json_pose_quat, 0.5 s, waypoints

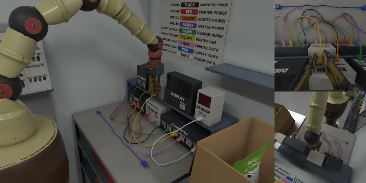R 741 75 200, 7 2 -100, -3 100 1, 23. Base. Camera 85 -756 660, 50 77 -40, 84 -54 0
{"arm": {"position": [0.741, 0.075, 0.200], "rotation": [0.035, -0.013, 0.999, 0.007], "gripper": 0.023}, "base": [0.000, 0.000, 0.000]}

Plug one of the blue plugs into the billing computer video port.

{"arm": {"position": [0.682, 0.053, 0.213], "rotation": [0.042, 0.068, 0.997, 0.002], "gripper": 0.026}}
